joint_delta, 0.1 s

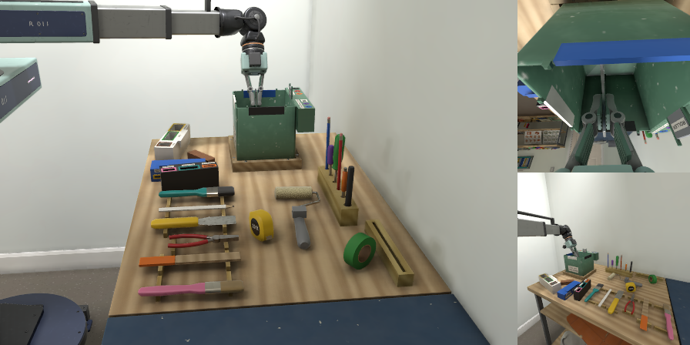R joints -16 87 164 117 -28 -94 -75, 765 89 162, 1 -48 -88, 100 1 0, 3. Torso joints 691. Base. Camera 644 -1292 560, 8 91 -41, 100 -9 0

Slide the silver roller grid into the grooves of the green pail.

R504500499499509506497497 B500500500
